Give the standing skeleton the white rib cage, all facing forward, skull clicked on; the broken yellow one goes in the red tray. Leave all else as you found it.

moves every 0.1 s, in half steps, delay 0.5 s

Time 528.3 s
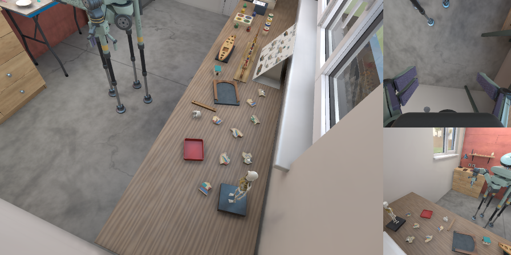C555 R398685511502600496598497478120e330645570

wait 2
R507500499499500497500
R518500496499498493500e500500496
R532498495498496487500e501500494
R545496493498496483500e502500492
R557494492496494477500e502500492
R568490492497494473500e501500489
R579484493498494467500e502500488
R589478492496494461500e501506485
R601468491496494457500e502504483
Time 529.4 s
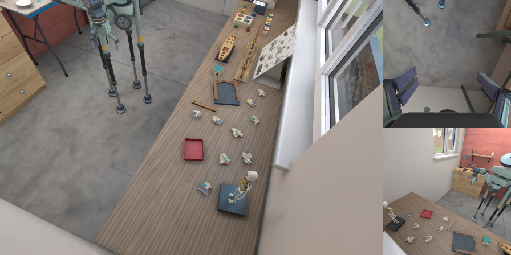C555 R403685510509600496598490480120e330645569

R607458493496496452500e503504481
R610446494497498448500e504504480
R615432495499500444500e504506477
R616418493501500441500e506506473
R610406490501504436500e507506474
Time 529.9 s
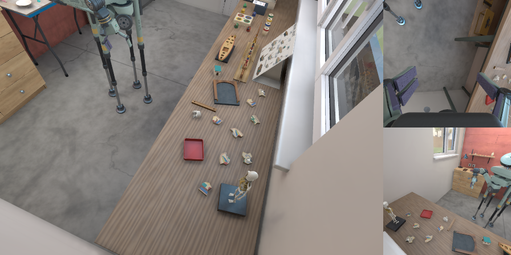C555 R423681508536593494592463486120e331645566

R601394487503508436500e505508475
R591384484505510432500e507508474
R579376477508514431500e509508471
R563374468512518433500e510508469
R549368461516522433500e511508467
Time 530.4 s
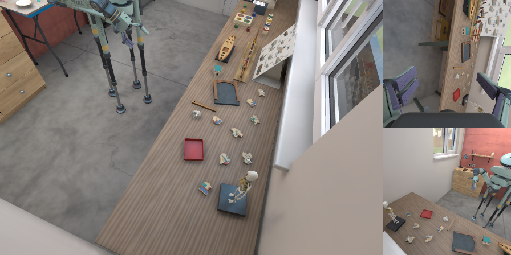C555 R453665507574567494566426487120e333645559

R530376453520524435500e513508468
R516380442524528436500
R501394432529532438500
R486412426532534442500
R474430419535536444500e518510464
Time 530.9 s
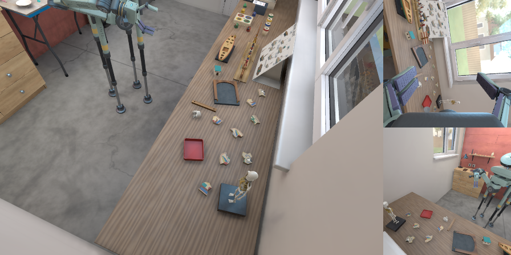C555 R473634501598517486513404475120e336645552

R464456416539536450500e518512462
R459478413542538457500e520510463
R456500419544540462500e520504468
R455520425545540468500e523504467
R456540435547538473500e522504469
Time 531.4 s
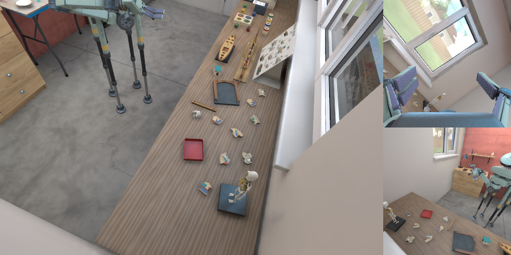C555 R475607484587473459456421457120e340645544

R457558445549536477500e524504470
R466572458551532482500e524504470
R476582473552528488500e528506465
R488588489553524490500e532506463
R498594504554520493500e535506462
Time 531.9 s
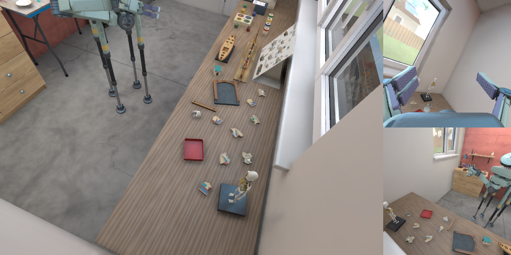C555 R465605464557471423420459456120e346647536

R506594519552516497500e536508463
R511590529550510500500e537508466
R515580535545506504500e533510468
R516568538540504506500e532506472
R515560540534502505500e530508475
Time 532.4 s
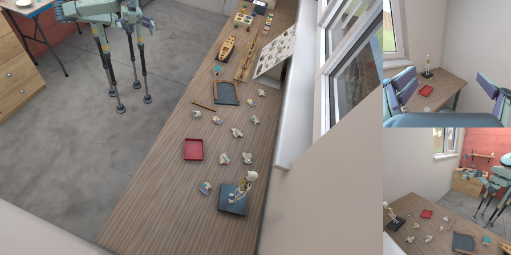C555 R458625456533505406407489466120e352650527

R512550536529502505500e525506479
R509538530522500505500e520506484
R505526523518500505500e516504488
R504518518511498504500
R502508508506500501500
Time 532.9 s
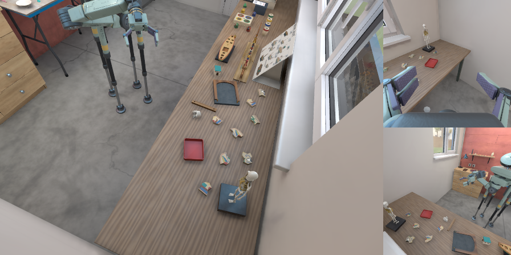C555 R462646465526543413404499471120e360652519

R501502503
hold
hold
hold
B503499501
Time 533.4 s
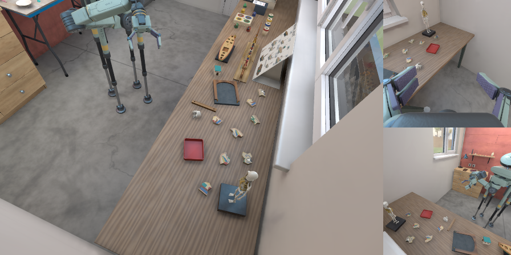C555 R463654471524557421404500470120e365654515

B508496502
B515491504
B522487507
B529484509
B536481511
B542478512
B547475513
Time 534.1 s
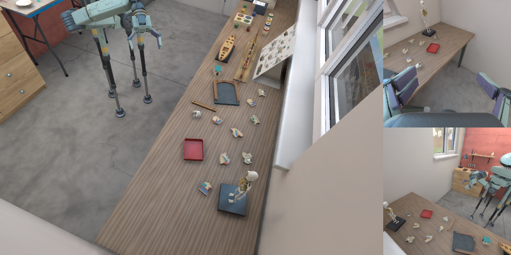C555 R464654471524557421404500471120e366654513

B551473515
B556470517
B559469518
B563467518
B563466518
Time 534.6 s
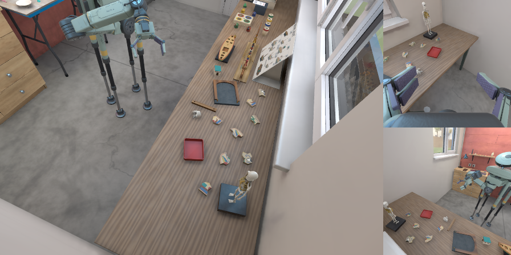C555 R470654457527557422405500468120e371654495

B565465519
B567465520
B566465520
B564466519
B563467519
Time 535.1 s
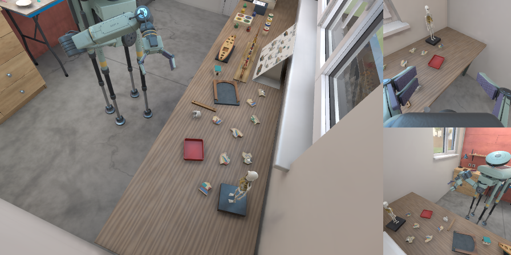C555 R484655427531557424408500462120e382654461

B560468517
B557470517
B553472516
B547475514
B543477512
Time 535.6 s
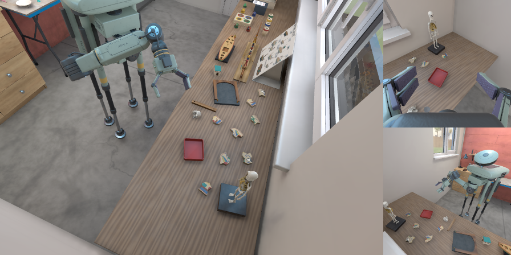C555 R502654397537557427410500455120e398654423

B537480511
B530483509
B524487507
B518490505
B511494503
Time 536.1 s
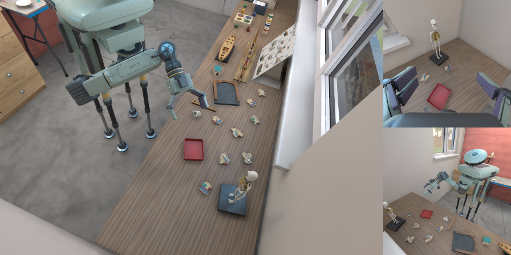C555 R519655372541557429413500450120e413654392

hold
hold
hold
hold
R541500475495514497500
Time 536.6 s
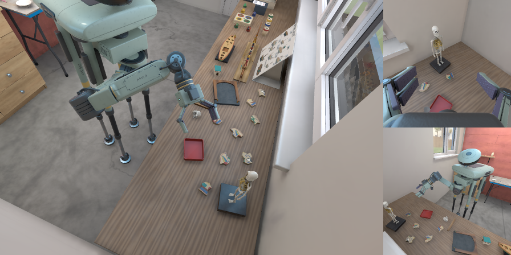C555 R528655358543557430415500448120e422654375

R582498451489526494500
R603498440487534495500e621450496
R601496441484534496460e625452505
R598492442482534495460e629466510
R600496443484532496460e634480514
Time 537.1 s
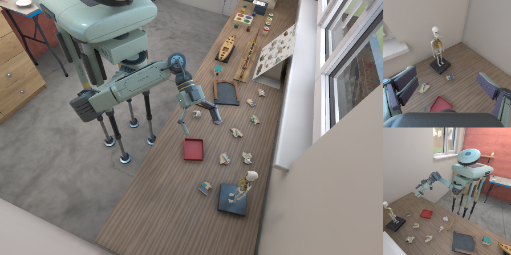C555 R528655358543557430415500447120e422654375

R591498447486530497460e626492519
R575496455486524497460e607498522
R548496471490514497460
R523496487495506497466
R506498497498502499500
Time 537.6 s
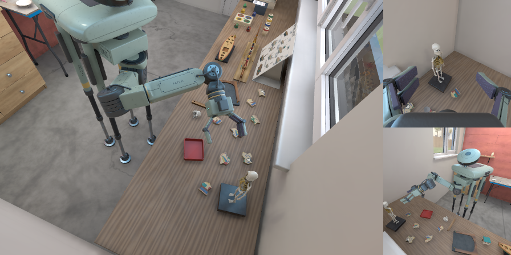C555 R549654345526549417405500470118e451644374

R503500499
hold
hold
hold
R504512468
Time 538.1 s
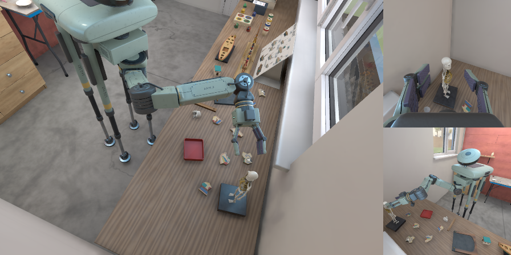C555 R568653334509540409400500491072e474643379

R507522438498502499500
R507528429
R507524442
R504518456e500510496
R501514469
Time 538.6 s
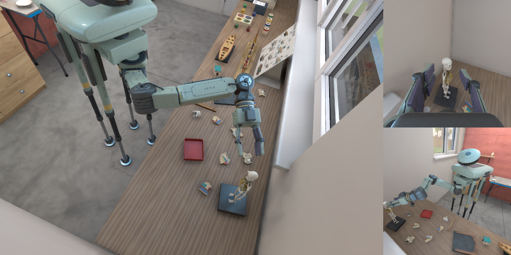C555 R568653334509539408400500491056e474643379

hold
R500502496
hold
R500500500500500500468
hold
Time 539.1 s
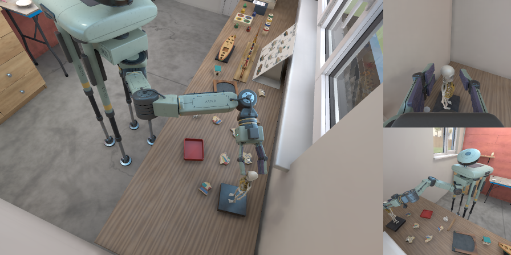C555 R570659320508539408400500492056e476648377

hold
hold
hold
hold
hold
hold
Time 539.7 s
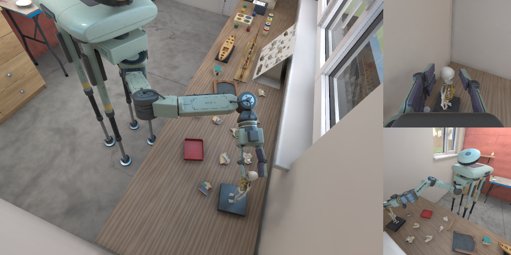C555 R570660318508539408400500492052e476649377

hold
R500500500500500500490
R500498500
R502492501
R502482501e503506499
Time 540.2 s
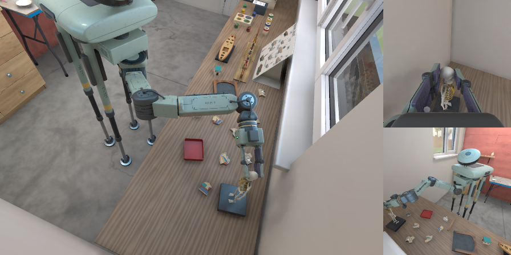C555 R570660318508539408400500492031e476649377

R500474500e505508498
R500478500e505510498
hold
hold
hold
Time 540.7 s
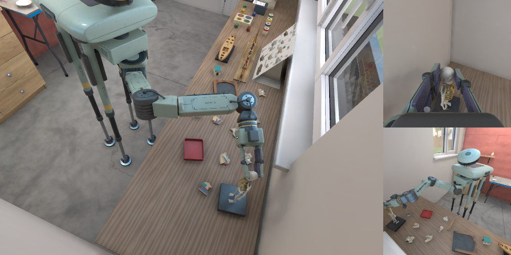C555 R570660318508539408400500492030e476649377

R499504536511496501500
R495512571522492501500
R496522587532488504500
R494536577536488506500e491504495
R498548570539488508500e496510495
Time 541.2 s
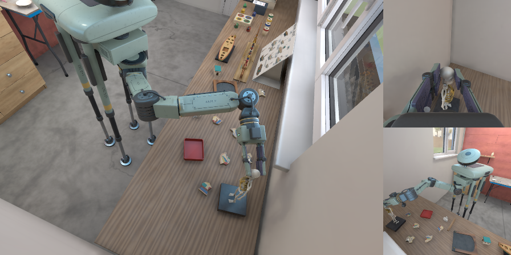C555 R570656318508539408400500492030e477650377

R497554567541488509500e501518494
R498558563540486511500e502526492
R497560560538486510500e503530490
R497564560538488510500e502526492
R497564555538488510500e497510496
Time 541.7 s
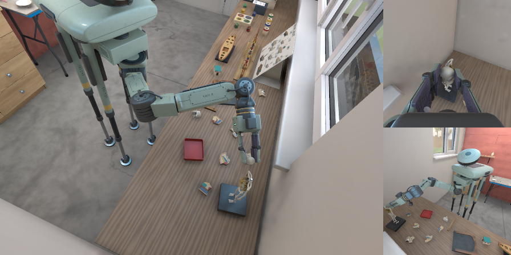C555 R569660333513556418401500484030e474651376

R497566555539486512500e496506498
R495562554537486511500e496504498
R497566555540486511500e498518495
R497566555539488512500e502518496
R496566553536488513500e508516498
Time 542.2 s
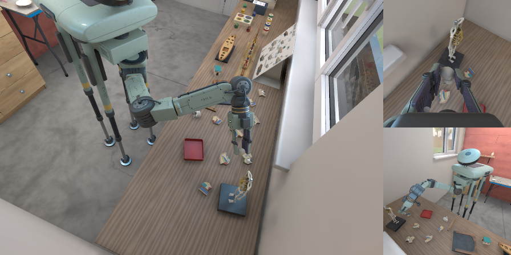C555 R568675349516581443404499473030e474657373

R496564553535488515500e513528498
R496564553535486515500e517534498
R496566553534486517500e520524502
R495564554533486518500e523526504
R495564554533488518500e529532505
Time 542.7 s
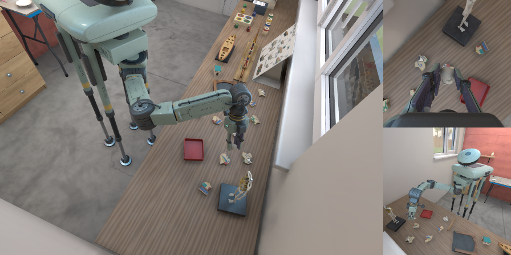C555 R567692364511596475408501461030e474660373

R497566551532488517500e528528506
R497566542527488517500e527526508
R497554526518492510500e519526503
R498544512
R498530504502500501500
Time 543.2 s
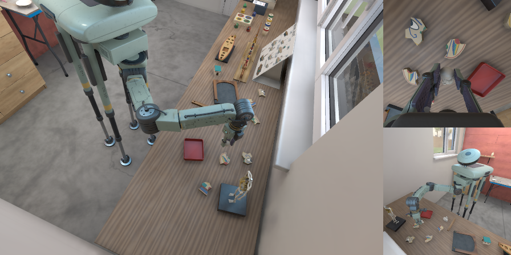C555 R566709378498600507413501450030e479666373

R500520500500500500526
R501510498
hold
hold
hold
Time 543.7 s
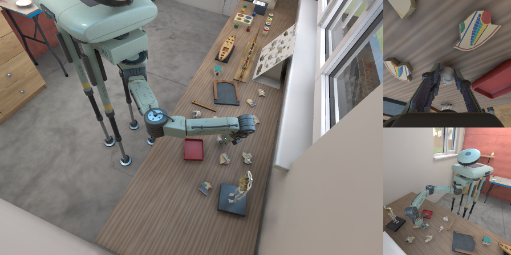C555 R565724387485596525417502444030e484673374

hold
hold
hold
hold
hold
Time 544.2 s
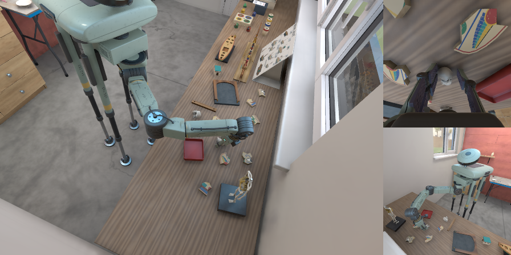C555 R565727387485596525417502444049e484675374

hold
hold
hold
R502464480493496496500
R503430461487492491540
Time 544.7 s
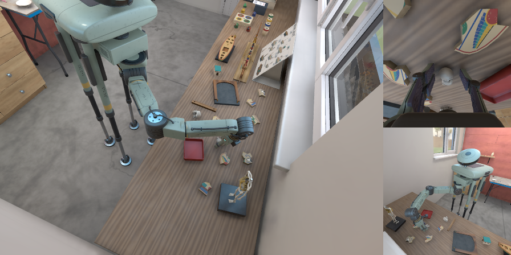C555 R565727387485596525417502444056e484675374

R498426449478488486540e476446498
R490450447472486480540e457456490
R489462446471484477539e443466487
R488462448472482476500e439472487
R488462448472482476500
R487462445473484474500
R489462446476484473500
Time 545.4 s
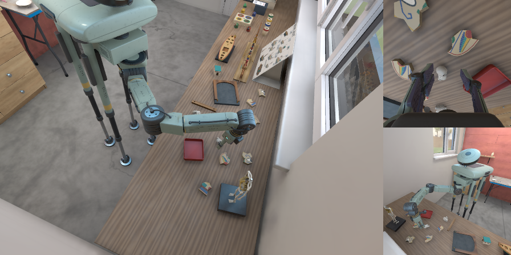C555 R565715379492599513421502439063e482668373

R489462446477484471500
R489462449477484471500e426498494
R489462446478484470500
R488460448478482470500
R489462449480484471500
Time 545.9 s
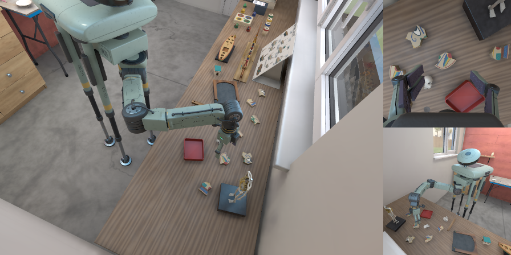C555 R562706366512599491431502428099e466662370

R489462449480484471500
R489462449481484469500
R489462446479484468500e435542503
R488462448481484469500e443544505
R489460449482482467500e449550506
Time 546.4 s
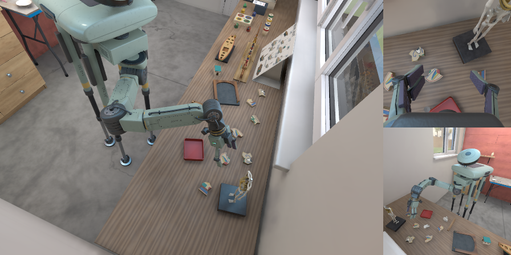C555 R559696352540589476443503418098e447663368

R489462450483482468500
R489460449484484466500
R489462450487484465500
R489462450488484464500
R488462452490484465500
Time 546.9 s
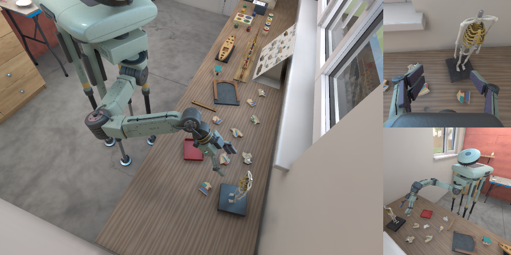C555 R556685337568567470458501409098e431672368

R489468458491486470500
R492476468494490478500
R498486483496494486500
R499492493
hold
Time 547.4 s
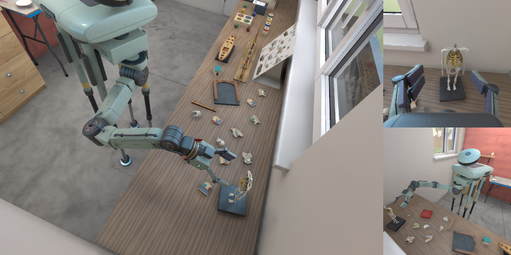C555 R554676326587542474472500404098e424689370

hold
hold
hold
hold
R532508495498500499500e519494494
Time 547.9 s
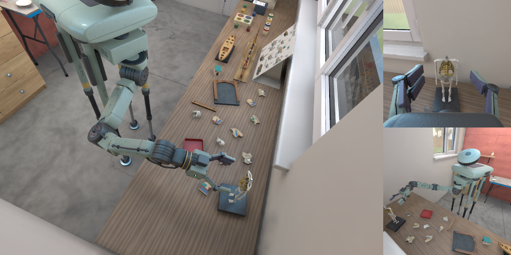C555 R552670318595525480480500402098e426699371

R562514491499500497500e543490487
R573518488
R559514489
R542510491
R531508494
R516504495
hold
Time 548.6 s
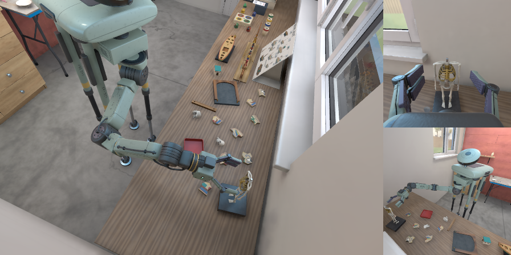C555 R560672317595524480480500402098e430697370

hold
R499500502500500500473
hold
R500500500
hold
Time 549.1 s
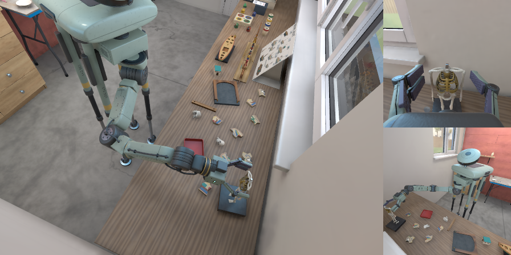C555 R569674315595524480480500402098e439697368

hold
hold
hold
R500500500500500500494
R500498500
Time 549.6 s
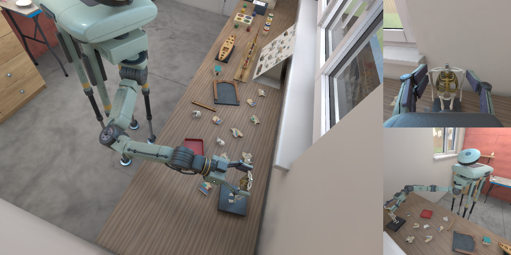C555 R569674315595524480479500402079e439697368

R500486500
R500472500
R500466500
R500466500
R500480500
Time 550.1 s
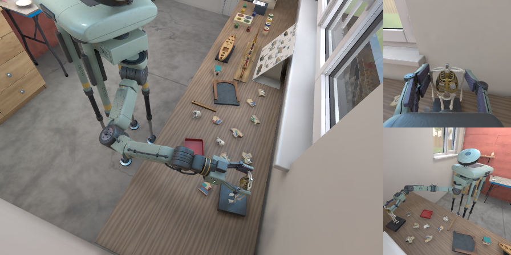C555 R569674315595524480479500402076e439697368

R500492500
hold
hold
R458504506501500503500e458502506
R418508512501500507500e428500511
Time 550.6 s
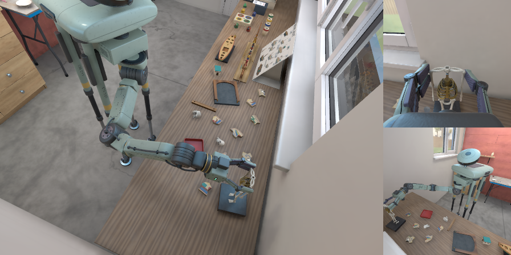C555 R569668316595524480480500402076e440694367

R406518505503500520500
R422534496507498533500
R436542488509500542500
R441542486509500542500
R445542488510500540500
R448546487510500540500
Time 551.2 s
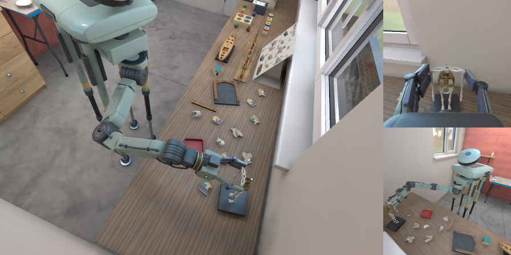C555 R558668317594527480479500402076e432693368

R450548486509500542500e504450500
R454550488509500542500e509448500
R456552489509502542500
R457554490509502542500
R460556489507500541500
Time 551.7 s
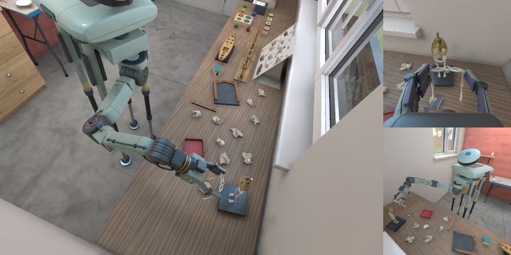C555 R542678314579558483479500402076e426684369

R460556489507500541500
R462558490509500542500
R464556491507500541500
R464558491507500541500e545482497
R463558493507502541500e548486496
